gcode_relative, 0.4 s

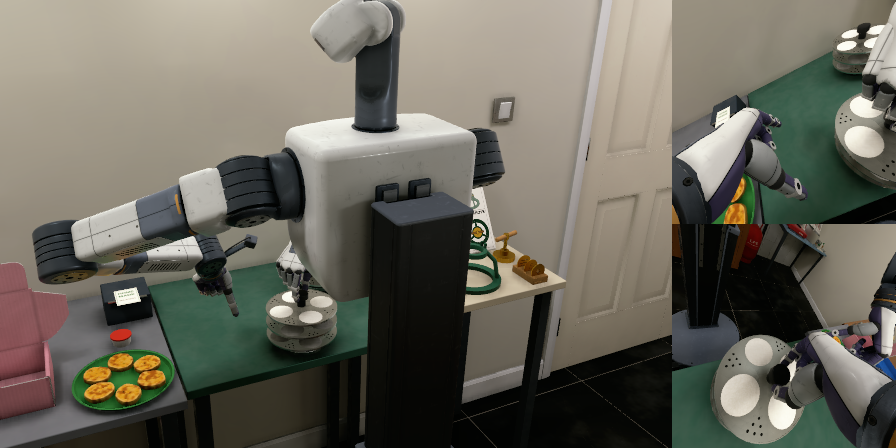R 433 -8 143, 0 -1 -100, -66 75 -1, 17, tips 14 25 124, 15 68 125, 6 44 64, -10 41 57, -22 41 52. L 451 173 155, 0 -26 -97, -100 0 0, 71, tips 15 12 123, 16 -106 124, 6 -44 74, -10 -40 66, -22 -39 60. Base. Camera -887 499 937, 84 -38 -39, -41 -91 1

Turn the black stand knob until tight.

T1 G91 G1 X-0.1 Y0.1 Z-0.1 A0.2 B-0.1 C-41.6 S2.2
T2 G91 G1 X0.0 Y0.0 Z0.0 A0.0 B0.0 C0.0 S71.1
